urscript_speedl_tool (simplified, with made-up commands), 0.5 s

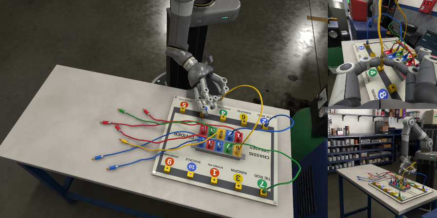R 233 795 601, 64 27 -72, -70 -16 -69, 4, tips 0 -16 158, 30 95 176, 0 11 161, -30 95 176. Base. Camera 919, 0 83 56, 100 0 0

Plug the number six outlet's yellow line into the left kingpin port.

speedl(in_tool([-0.007, -0.060, 0.182, -0.44, -0.07, 0.13]), a=5)
rq_move(255)
set_thumb([0.000, 0.000, 0.000])
set_index([0.000, 0.000, 0.000])
set_middle([0.000, 0.000, 0.000])
set_ring([0.000, 0.000, 0.000])
set_base([0.000, 0.000, 0.000])
